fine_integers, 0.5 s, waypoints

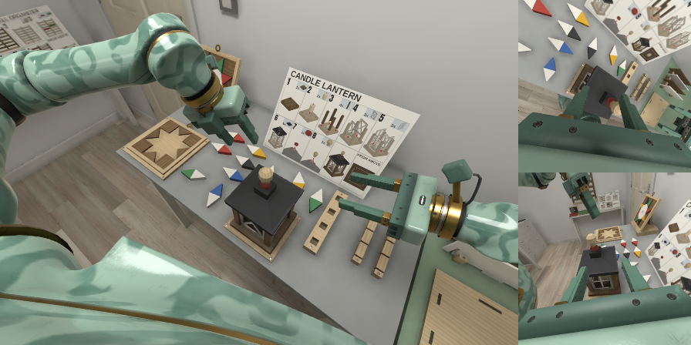R 371 -63 1091, 20 92 -33, 98 -19 4, 58. L 406 185 1110, 25 -33 -91, 8 -93 36, 54. Base. Head 21 54. Camera 109 26 1445, 55 21 -81, 36 -93 0
37128,-6312,109142,-16049,-13587,-11860,5802,40606,18491,111000,27636,1684,3277,5362,0,0,0,3706,9449

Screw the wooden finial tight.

36984,-8409,107450,-17260,-15785,-8900,5801,39695,15943,111081,28009,6527,1700,5362,-2,-21,10,3526,9434
